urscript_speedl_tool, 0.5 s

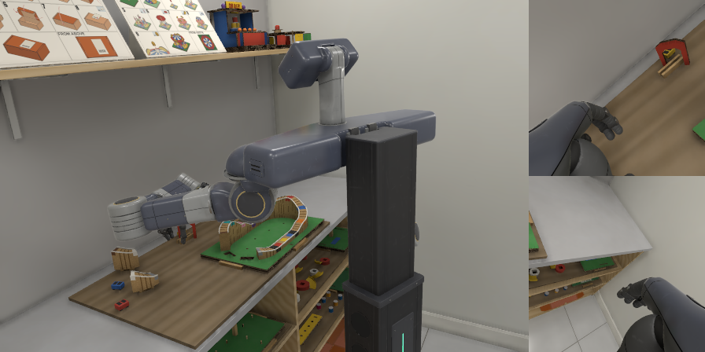R 412 552 1529, 0 100 0, -3 0 100, 96, tips 15 -12 123, 21 106 124, 4 106 125, -13 107 122, -28 104 102. L -346 583 1316, 1 100 3, 78 1 -63, 52, tips 15 -13 124, 23 -80 125, 7 -80 125, -10 -40 66, -21 -39 59. Base. Camera 725, -2 28 96, 100 8 0

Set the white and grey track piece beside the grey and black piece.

speedl(in_tool([0.001, -0.001, -0.001, 0.00, 0.00, 0.00]), a=5) # right
rq_move(0) # right
set_thumb([0.000, 0.000, 0.000]) # right
set_index([0.000, 0.000, 0.000]) # right
set_middle([0.000, 0.000, 0.000]) # right
set_ring([0.000, 0.000, 0.000]) # right
set_little([0.000, 0.000, 0.000]) # right
speedl(in_tool([-0.224, -0.018, 0.016, -0.02, -0.04, 0.48]), a=5) # left
rq_move(117) # left
set_thumb([0.000, 0.000, 0.000]) # left
set_index([0.000, 0.000, 0.000]) # left
set_middle([0.000, 0.000, 0.000]) # left
set_ring([0.000, 0.000, 0.000]) # left
set_little([0.000, 0.000, 0.000]) # left
set_base([0.000, 0.000, 0.000])
